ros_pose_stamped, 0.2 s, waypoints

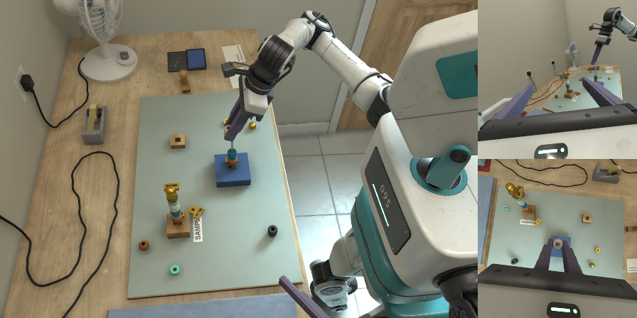R 429 -287 233, 38 -1 -93, -5 -100 -1, 25. L 424 174 292, 56 -83 -7, -83 -55 -6, 128. Base. Camera 488 386 1015, -7 -60 -80, -99 11 1
right_pose: {position: {x: 0.4289, y: -0.2865, z: 0.2334}, orientation: {x: 0.981, y: -0.027, z: 0.191, w: 0.002}}
right_gripper: {position: 0.0245}
left_pose: {position: {x: 0.4239, y: 0.1744, z: 0.2925}, orientation: {x: 0.635, y: -0.363, z: 0.611, w: 0.303}}
left_gripper: {position: 0.1280}
base: {forward: 0.0000, left: 0.0000, turn_left: 0.000}

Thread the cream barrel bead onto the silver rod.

right_pose: {position: {x: 0.4215, y: -0.3040, z: 0.2345}, orientation: {x: 0.981, y: -0.031, z: 0.189, w: 0.006}}
right_gripper: {position: 0.0000}
left_pose: {position: {x: 0.4241, y: 0.1743, z: 0.2926}, orientation: {x: 0.635, y: -0.362, z: 0.611, w: 0.302}}
base: {forward: -0.0001, left: 0.0000, turn_left: 0.000}
